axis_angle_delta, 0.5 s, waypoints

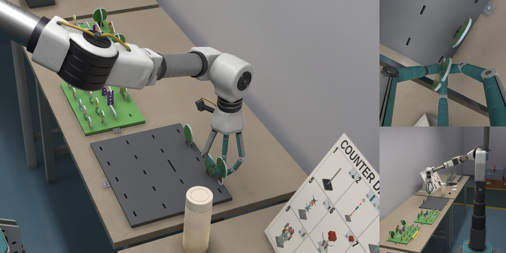R 633 -460 65, 0 -1 -100, 99 -10 0, 0, tips 0 -8 198, 4 3 199, -4 3 199. Base. Camera -99 -1442 1124, 43 67 -60, 86 -50 5

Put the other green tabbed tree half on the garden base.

position: -1.7 10.1 6.7; rotation: 0.68 0.73 -0.09 0.2; gripper: 4.4; thumb: 0.0 2.5 -1.1; index: -3.3 -2.0 -2.0; middle: 3.3 -2.0 -2.0
base: 0.0 0.0 0.0
